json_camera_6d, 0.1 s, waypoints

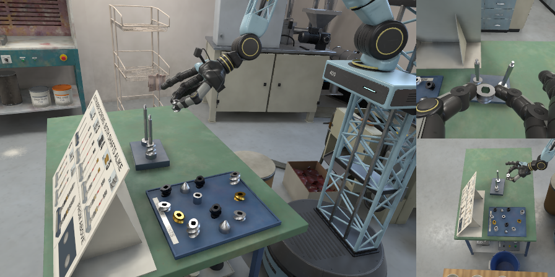R -95 -121 930, -79 62 -1, -36 -45 82, 24, tips 0 -25 175, 30 94 177, 0 23 178, -30 95 176. Camera 532, 6 -89 -46
{"arm": {"position": [-0.095, -0.121, 0.930], "rotation": [-0.502, -0.643, -0.579, -0.363, -0.451, 0.815], "gripper": 0.024, "thumb": [0.000, -0.025, 0.175], "index": [0.030, 0.094, 0.177], "middle": [0.000, 0.023, 0.178], "ring": [-0.030, 0.095, 0.176]}}

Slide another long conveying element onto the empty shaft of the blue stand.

{"arm": {"position": [-0.136, -0.156, 0.959], "rotation": [-0.498, -0.639, -0.586, -0.379, -0.448, 0.810], "gripper": 0.009, "thumb": [0.000, -0.013, 0.171], "index": [0.030, 0.094, 0.177], "middle": [0.000, 0.005, 0.171], "ring": [-0.030, 0.095, 0.176]}}
